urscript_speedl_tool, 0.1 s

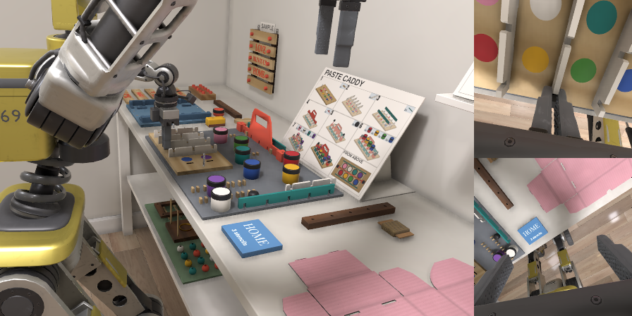R 146 80 648, 0 100 0, 4 0 -100, 110. L -190 448 1207, 0 100 0, 41 0 -91, 5. Base. Camera 487, 2 37 93, 100 -6 0

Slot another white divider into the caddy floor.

speedl(in_tool([0.000, 0.000, 0.000, 0.00, 0.00, 0.00]), a=5) # right
rq_move(0) # right
speedl(in_tool([0.003, -0.005, 0.013, 0.00, 0.00, 0.00]), a=5) # left
rq_move(255) # left
set_base([0.000, 0.000, 0.00])
